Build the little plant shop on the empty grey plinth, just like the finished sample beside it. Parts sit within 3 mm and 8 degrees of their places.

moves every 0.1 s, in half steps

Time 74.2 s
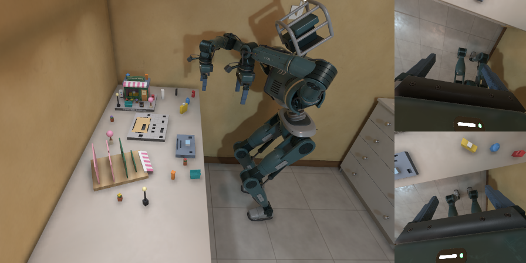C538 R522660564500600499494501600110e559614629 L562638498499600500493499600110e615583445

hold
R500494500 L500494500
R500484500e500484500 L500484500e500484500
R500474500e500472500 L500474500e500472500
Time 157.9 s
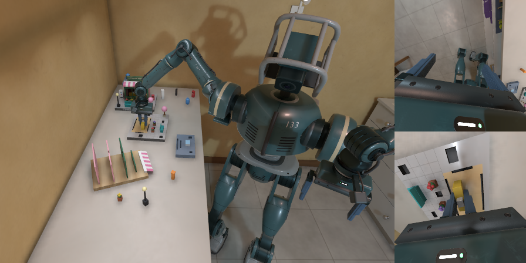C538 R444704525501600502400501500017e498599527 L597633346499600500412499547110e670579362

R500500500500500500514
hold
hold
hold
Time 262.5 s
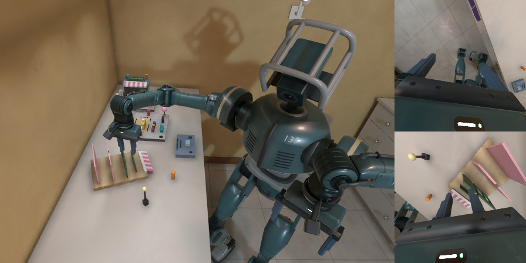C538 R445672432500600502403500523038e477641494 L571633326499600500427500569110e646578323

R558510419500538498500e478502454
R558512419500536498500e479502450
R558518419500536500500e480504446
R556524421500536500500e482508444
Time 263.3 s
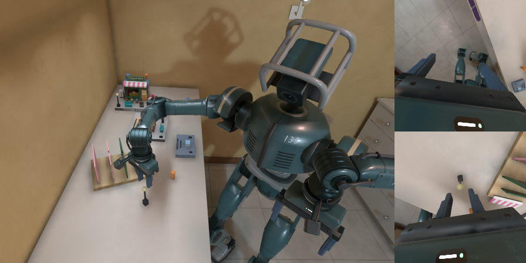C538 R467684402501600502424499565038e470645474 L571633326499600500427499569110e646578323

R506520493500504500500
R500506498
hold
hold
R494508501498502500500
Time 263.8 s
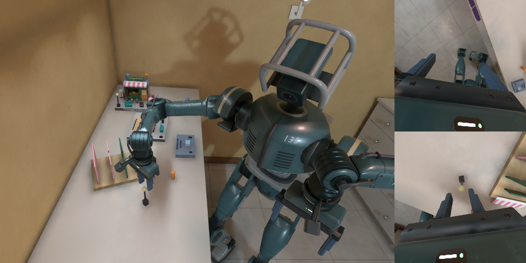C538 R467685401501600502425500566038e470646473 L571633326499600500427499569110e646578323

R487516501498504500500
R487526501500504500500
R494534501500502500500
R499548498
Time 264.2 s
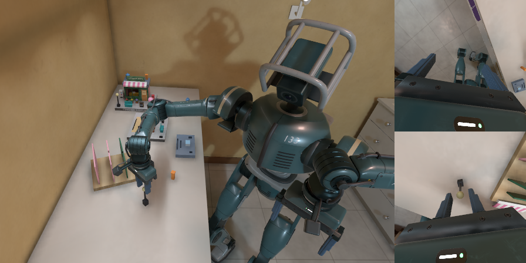C538 R465692401501600501427500568038e471647474 L571633326499600500427499569110e646578323

R500560500
R500564500
R500558500
R500548498
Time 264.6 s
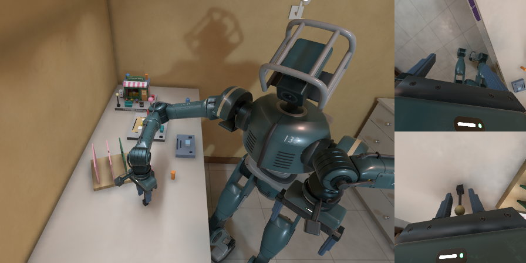C538 R465703401501600501427500568038e472651475 L571633326499600500427499569110e646578323

R500536498
R500522500
R500514500
R500506500500502500500
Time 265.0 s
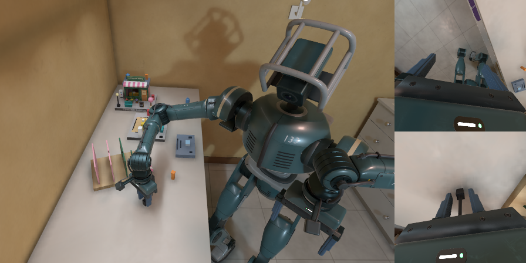C538 R465709401501600501427500568038e473653475 L571633326499600500427499569110e646578323

hold
hold
R500498500500500500472
hold
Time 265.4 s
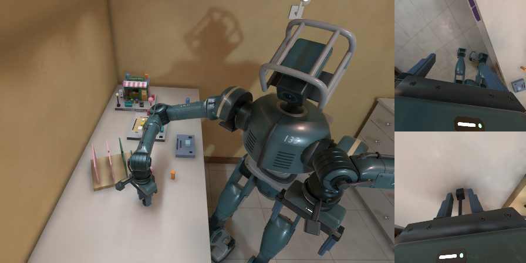C538 R465709401501600501427500569030e473653474 L571633326499600500427499569110e646578323

hold
hold
hold
hold
R500500500500500500493
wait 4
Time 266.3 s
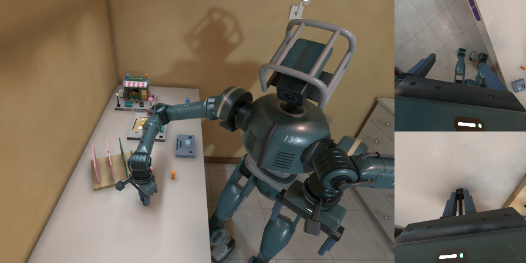C538 R465709401501600501427500569017e473653475 L571633326499600500427499569110e646578323

R500480510500498500500
R500460525500494500500
R501452556500488500500
R503458583500482500500
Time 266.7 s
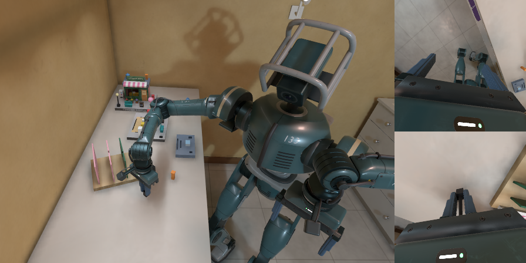C538 R465701410501600501423500564017e473649481 L571633326499600500427499569110e646578323

R505468600500480500500
R504476606500478500500
R505482608500478498500
R503484608500478498500
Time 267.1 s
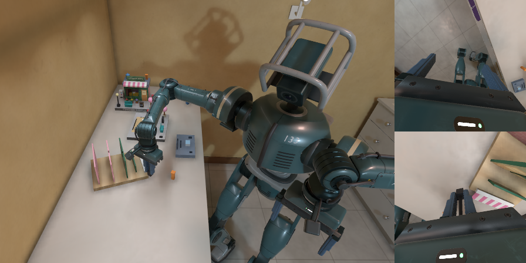C538 R466696432501600501414500550017e481636502 L571633326499600500427499569110e646578323

R503488608500478500500
R505492610500478500500e571414572
R505492610500478500500
R503492610500478500500
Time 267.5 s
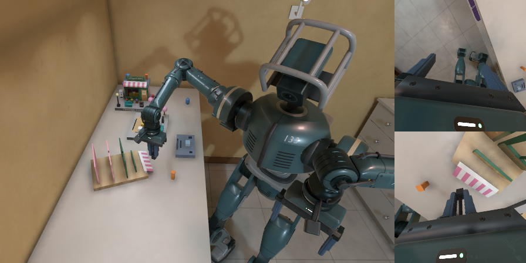C538 R467694456501600501406501535017e496617518 L571633326499600500427499569110e646578323

R503496610500478500500
R503498610500476500500
R503500610502476500500
R503502610502478500500
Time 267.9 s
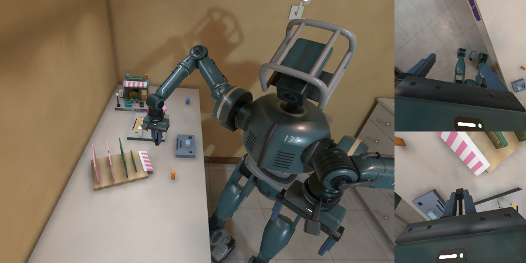C538 R468693479501600502402501519017e513604524 L571633326499600500427499569110e646578323

R503506610502478500500e562478517
R501512607500476500500
R503522593500480500500
R503530575502484500500
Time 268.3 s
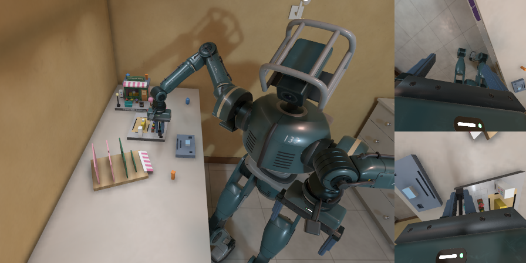C538 R470697501502600502400502504017e524600528 L571633326499600500427499569110e646578323

R502536546502490500500
R499534520500494500500
R499522506
hold
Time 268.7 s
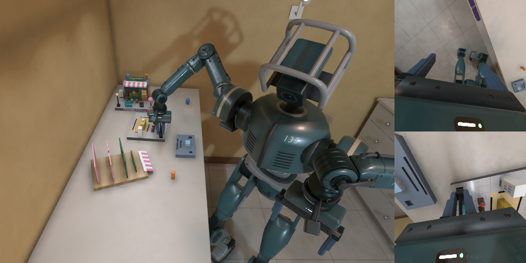C538 R470703505502600502400502500017e523602528 L571633326499600500427499569110e646578323

hold
hold
R500500500502500500500
R500502498
R500504498
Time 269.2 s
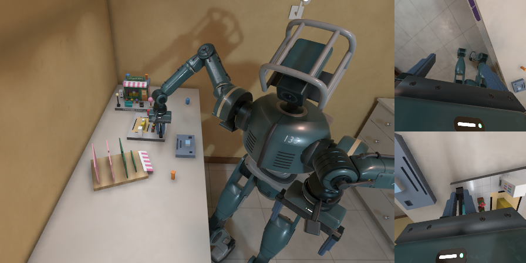C538 R470703505501600503400501500017e523602528 L571633326499600500427499569110e646578323

R502506499
R502506500
R500506500
R500506500
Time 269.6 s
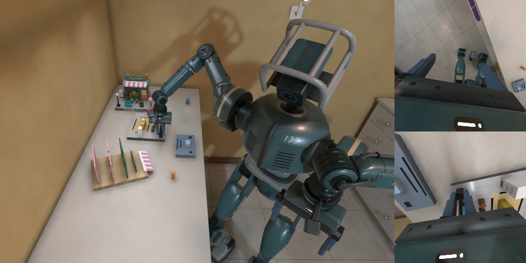C538 R470704505501600503400501500017e522602528 L571633326499600500427499569110e646578323

R500506500
R500508500
R500510500
R500510500
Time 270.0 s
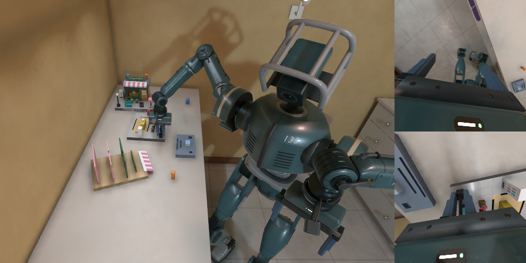C538 R470706505502600503400502500017e521603528 L571633326499600500427499569110e646578323

R500508500
R500506500
hold
hold
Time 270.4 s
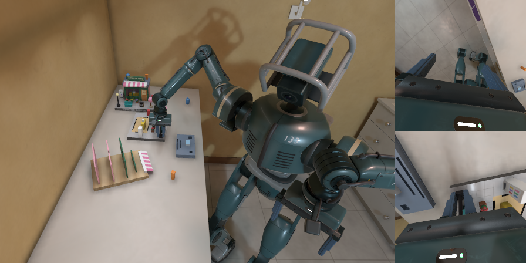C538 R470707505501600503400501500017e521603528 L571633326499600500427499569110e646578323

R500500500500500500514
hold
hold
hold
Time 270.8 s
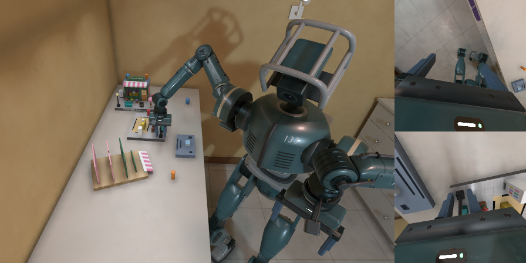C538 R470707505501600503400501500031e521603528 L571633326499600500427499569110e646578323

hold
hold
hold
R500472500
R500442500
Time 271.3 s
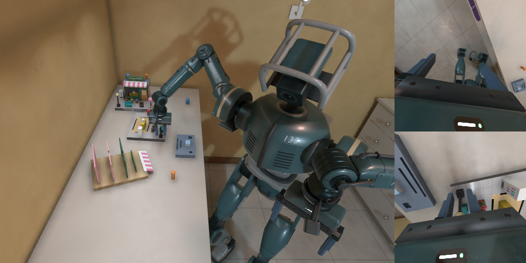C538 R470703505501600503400501500031e522602528 L571633326499600500427500569110e646578323

R500418502
R500406500
R497412495
R489428487500498500494
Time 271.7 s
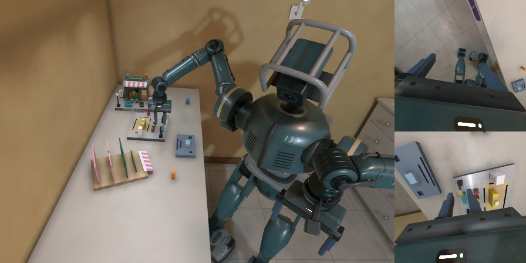C538 R469684504501600503400501500031e531596527 L571633326499600500427499569110e646578323

R469444466500494500500
R449456447500490500500
R437468430500488498500
R432478424500488498500
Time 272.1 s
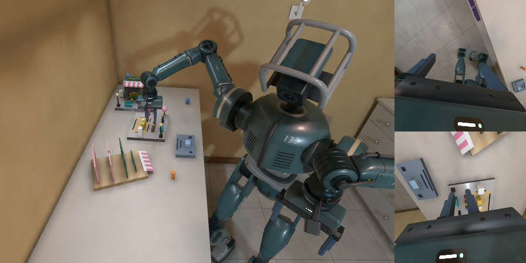C538 R458675492502600503400502492025e522597525 L571633326499600500427500569110e646578323

R430486422498488500500
R430490422498488501500
R429492419500486502500
R429494419500486500500
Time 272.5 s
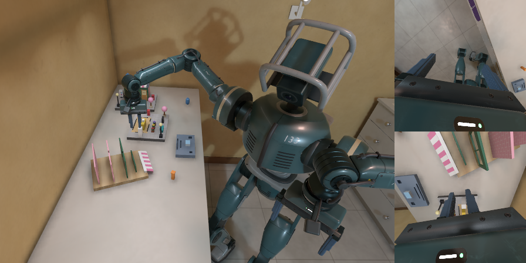C538 R442673475501600503402502483025e503606520 L571633326499600500427499569110e646578323

R427496419500486500500
R426498421500486502500
R426500421500486502500
R427502419500488502500e423622398
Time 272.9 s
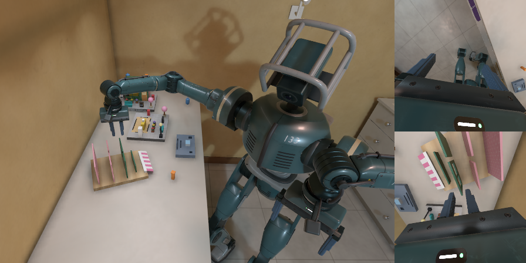C538 R427673458502600502404502473025e484629507 L571633326499600500427499569110e646578323

R427506417500488502500e435588384
R427506417500486502500
R434512425500486502500
R441518435501488502500
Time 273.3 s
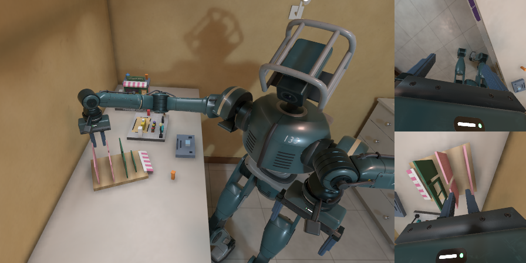C538 R412676442503600502406503465025e472643482 L571633326499600500427499569110e646578323

R459524455501492504500
R475524476
R486514490
R495504497500498502500
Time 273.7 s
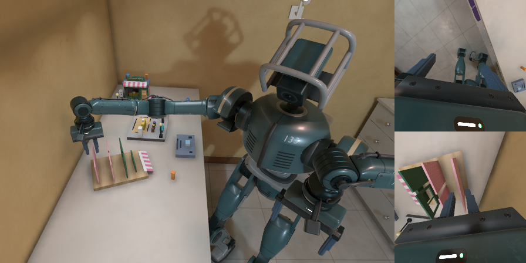C538 R408680437502600502407502463025e470644472 L571633326499600500427499569110e646578323

R498500500
hold
hold
R502522500
R504544501500502500500
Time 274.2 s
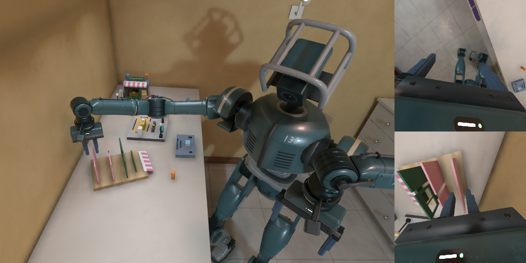C538 R408682437501600502408502462025e470644473 L571633326499600500427499569110e646578323

R502546500
R500536500
R500524500
R500514500
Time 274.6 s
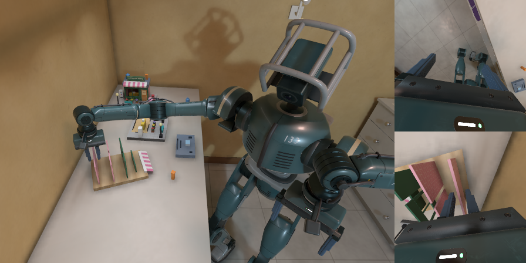C538 R408690437501600502407502463025e471647474 L571633326499600500427499569110e646578323

R500508500
hold
hold
R500498500500500500475
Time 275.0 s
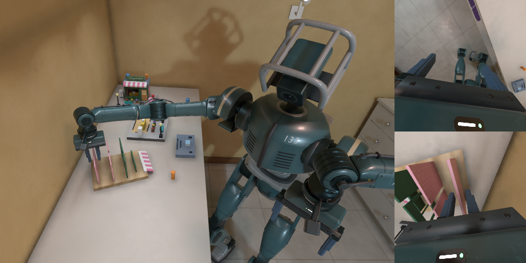C538 R408691437501600502407502463025e471648474 L571633326499600500427499569110e646578323

hold
hold
hold
hold
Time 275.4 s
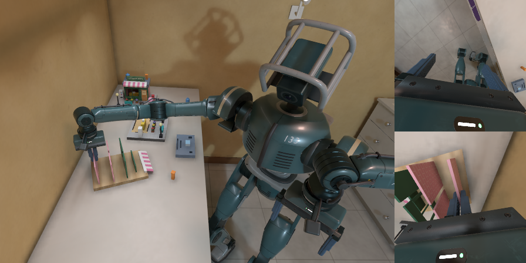C538 R408691437501600502407502463004e471648474 L571633326499600500427499569110e646578323

hold
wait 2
R500478500
R500454500
R500424500
